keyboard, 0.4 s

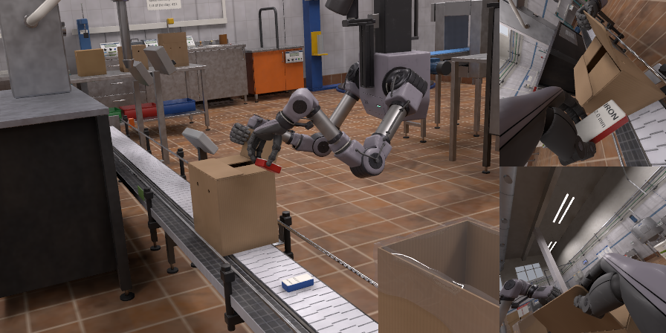R -34 434 2090, 39 6 -92, -78 -51 -36, 0, tips 16 40 124, 21 53 125, 5 52 125, -11 51 122, -29 49 109. L 11 445 1708, -33 89 -30, 70 1 -72, 35, tips 15 -20 124, 23 -70 126, 5 -70 125, -12 -63 122, -32 -64 109. Base. Camera 1237, -2 26 97, 100 7 0

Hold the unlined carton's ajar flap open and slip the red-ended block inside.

R> d14 f13 w8 k6 j14 L> a36 r23 w90 k4 e9 j4 x15
